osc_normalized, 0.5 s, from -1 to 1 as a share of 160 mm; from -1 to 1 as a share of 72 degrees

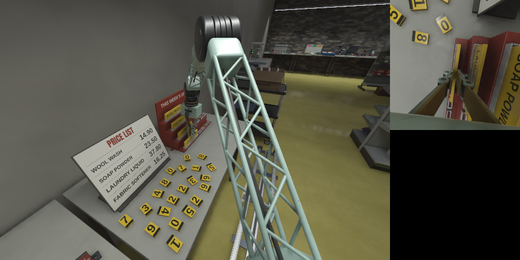R 920 -159 76, 2 1 -100, 77 63 3, 8. Base. Head -23 32. Camera 62 175 689, 78 -33 -53, -39 -92 0

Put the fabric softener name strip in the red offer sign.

[0.002, -0.001, -0.003, 0.002, 0.001, 0.000, 0.82, 0.000, 0.000, 0.000, 0.000, 0.000]
